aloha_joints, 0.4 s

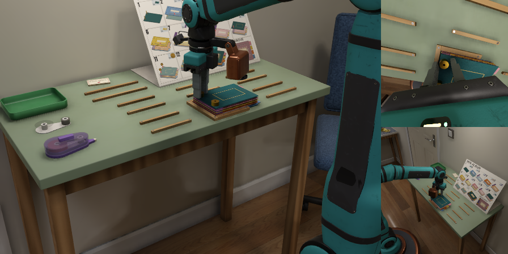R joints 16 -3 116 0 68 152, 578 -148 845, 0 0 -100, 20 -98 0, 30. Camera -173 749 1340, 59 -67 -46, -75 -66 0
[0.279, -0.057, 2.017, 0.002, 1.180, 2.660, 0.27]

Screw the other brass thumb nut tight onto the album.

[0.277, -0.059, 2.019, -0.001, 1.176, 1.694, 0.27]
